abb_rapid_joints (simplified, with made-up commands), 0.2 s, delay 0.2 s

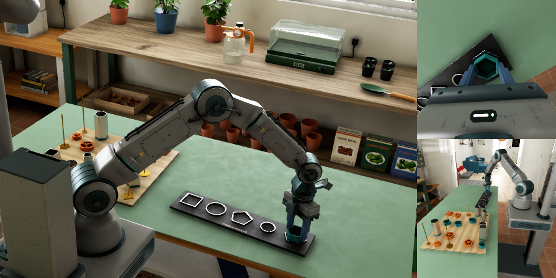R joints 46 49 -12 84 11 48 -28, 411 -480 43, -1 -1 -100, -55 -83 1, 52. Torso joints 521. Base. Camera -868 -679 1047, 81 32 -49, 40 -91 6
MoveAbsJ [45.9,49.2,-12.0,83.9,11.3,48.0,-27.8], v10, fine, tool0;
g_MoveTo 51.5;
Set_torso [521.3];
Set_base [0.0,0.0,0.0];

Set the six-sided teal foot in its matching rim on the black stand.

MoveAbsJ [45.9,50.1,-11.8,83.9,11.5,47.0,-27.8], v30, fine, tool0;
g_MoveTo 41.5;
Set_base [0.1,0.0,0.0];
